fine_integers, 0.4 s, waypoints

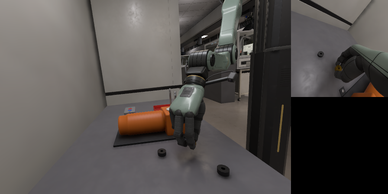R 370 583 47, 0 0 -100, 50 86 0, 18, tips 19 38 148, 31 76 150, 8 76 149, -13 50 69. Camera 391 964 260, 27 -94 -19, -96 -26 -10
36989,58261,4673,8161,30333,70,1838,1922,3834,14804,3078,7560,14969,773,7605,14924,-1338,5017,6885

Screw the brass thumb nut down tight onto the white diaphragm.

37858,55999,13388,7983,30422,4,354,2212,6183,14032,2892,6393,14597,722,6585,14548,-1338,5109,6708
